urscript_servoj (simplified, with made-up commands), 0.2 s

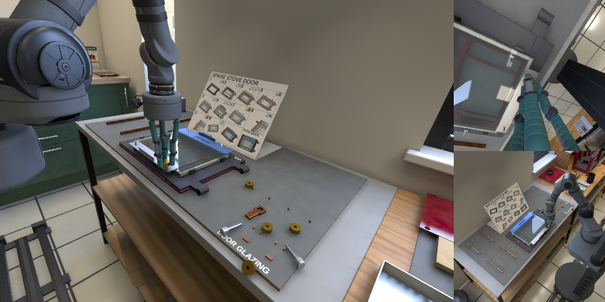R joints 41 -63 31 133 -5 19 40, 431 -1 65, 0 0 -100, -38 -92 0, 23. Torso joints 789. Base. Camera 123 -526 385, 67 61 -43, 69 -72 7
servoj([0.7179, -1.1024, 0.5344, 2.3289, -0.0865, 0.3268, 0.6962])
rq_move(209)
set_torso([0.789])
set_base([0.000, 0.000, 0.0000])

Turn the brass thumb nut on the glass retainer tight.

servoj([0.6903, -1.0670, 0.5277, 2.3482, -0.0752, 0.3064, 1.1631])
rq_move(228)
set_base([0.000, 0.000, 0.0001])
